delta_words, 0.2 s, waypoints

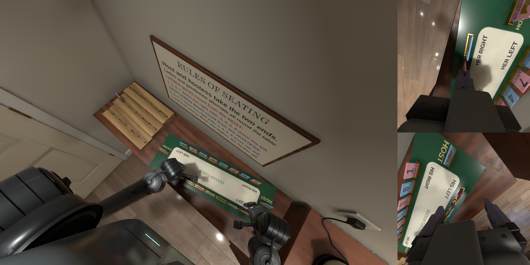R 221 737 -92, 0 100 0, 23 0 -97, 94. L -100 797 87, 0 100 0, 47 0 88, 2. Base. Camera 1673, 0 93 37, 100 0 0

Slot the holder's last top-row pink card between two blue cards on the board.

R right 0 L down 5 close 2
